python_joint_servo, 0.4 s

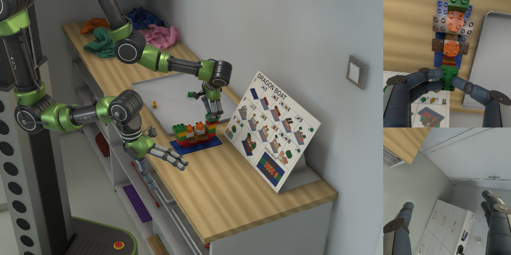R joints 6 -1 116 0 -106 -1, 560 -268 1073, 75 -7 -66, 66 -5 75, 126, tips 0 -75 146, 12 74 147, -12 74 147. L joints 11 16 67 -33 -105 -58, 495 360 881, 0 0 -100, -71 70 0, 14, tips 0 17 129, 12 -15 131, -12 -15 131. Torso joints 797. Base. Camera 1057 -1452 2106, -28 78 -56, 94 33 0
right.servo_j([0.101, -0.012, 2.022, -0.003, -1.859, -0.018])
right.gripper.move(0.126)
right.move_thumb(0.000, -0.075, 0.146)
right.move_index(0.012, 0.074, 0.147)
right.move_middle(-0.012, 0.074, 0.147)
left.servo_j([0.190, 0.273, 1.163, -0.581, -1.830, -1.009])
left.gripper.move(0.014)
left.move_thumb(0.000, 0.017, 0.129)
left.move_index(0.012, -0.015, 0.131)
left.move_middle(-0.012, -0.015, 0.131)
torso.move(0.797)
base.move(0.000, 0.000, 0.000)

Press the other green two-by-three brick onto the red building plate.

right.servo_j([0.100, -0.012, 2.022, -0.004, -1.859, -0.018])
left.servo_j([0.190, 0.277, 1.150, -0.579, -1.823, -0.999])
left.gripper.move(0.000)
left.move_thumb(0.000, 0.012, 0.127)
left.move_index(0.012, -0.012, 0.130)
left.move_middle(-0.012, -0.011, 0.129)
